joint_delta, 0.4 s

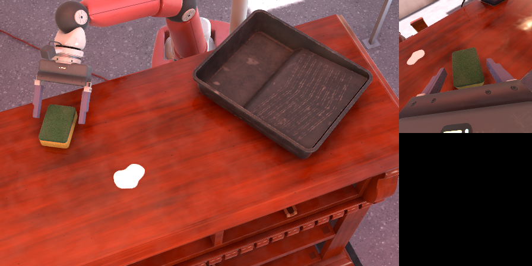R joints 8 9 -46 62 45 67 137, 525 -307 1034, 84 -14 -53, -16 -99 0, 94. Torso joints 188. Camera 1280 -29 2186, -52 3 -85, 2 100 2

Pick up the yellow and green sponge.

R494497503521497482492500
